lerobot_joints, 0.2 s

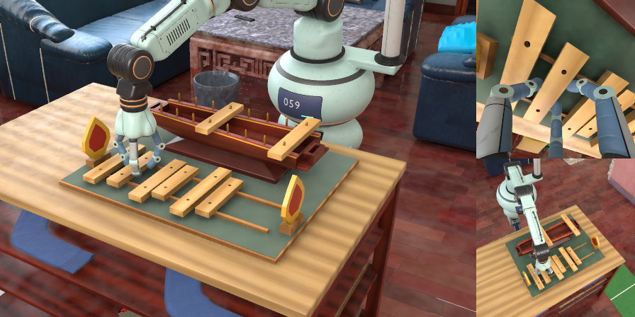R joints 10 63 44 1 66 -101, 665 -120 34, 0 -1 -100, -1 100 -1, 40, tips 0 -31 146, 22 15 145, -22 15 145. Torso joints 289. Base. Camera 1544 682 711, -75 -45 -49, -52 85 1
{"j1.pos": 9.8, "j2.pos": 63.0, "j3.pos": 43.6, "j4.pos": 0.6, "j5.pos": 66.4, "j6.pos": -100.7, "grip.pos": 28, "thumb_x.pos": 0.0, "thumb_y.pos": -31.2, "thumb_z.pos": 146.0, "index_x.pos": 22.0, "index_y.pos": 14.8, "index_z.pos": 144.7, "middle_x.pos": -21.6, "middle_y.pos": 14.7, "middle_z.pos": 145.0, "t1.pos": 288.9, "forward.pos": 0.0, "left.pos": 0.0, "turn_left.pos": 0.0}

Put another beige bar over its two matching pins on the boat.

{"j1.pos": 9.8, "j2.pos": 63.0, "j3.pos": 43.7, "j4.pos": 0.6, "j5.pos": 66.4, "j6.pos": -100.7, "grip.pos": 17, "thumb_x.pos": 0.0, "thumb_y.pos": -21.7, "thumb_z.pos": 143.0, "index_x.pos": 18.8, "index_y.pos": 8.9, "index_z.pos": 143.3, "middle_x.pos": -18.5, "middle_y.pos": 9.3, "middle_z.pos": 143.6, "t1.pos": 288.9, "forward.pos": -0.1, "left.pos": 0.0, "turn_left.pos": 0.0}
